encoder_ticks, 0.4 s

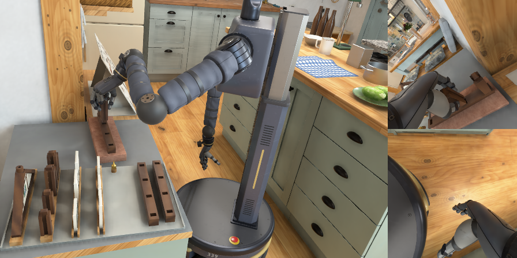R joints 21 25 -126 40 -123 11 -94, 121 -309 288, -65 17 -74, 69 -29 -67, 96, tips 15 -12 123, 21 106 124, 4 106 125, -13 107 122, -28 104 102. L joints 53 47 -60 117 30 -103 88, 523 247 829, 1 1 -100, -81 -58 -1, 20, tips 15 -29 124, 23 -64 126, 6 -65 125, -11 -43 56, -22 -41 51. Torso joints 603. Base. Camera -10 1325 1413, 14 -87 -48, -97 -22 12
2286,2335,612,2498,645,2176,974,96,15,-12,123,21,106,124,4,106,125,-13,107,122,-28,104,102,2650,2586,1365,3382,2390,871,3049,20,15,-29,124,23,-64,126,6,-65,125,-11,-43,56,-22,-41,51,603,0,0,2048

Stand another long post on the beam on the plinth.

2286,2335,611,2497,646,2175,973,96,15,-12,123,21,106,124,4,106,125,-13,107,122,-28,104,102,2636,2585,1363,3380,2374,880,3068,6,18,-53,115,22,-51,121,6,-53,120,-10,-43,56,-22,-41,51,603,0,0,2048
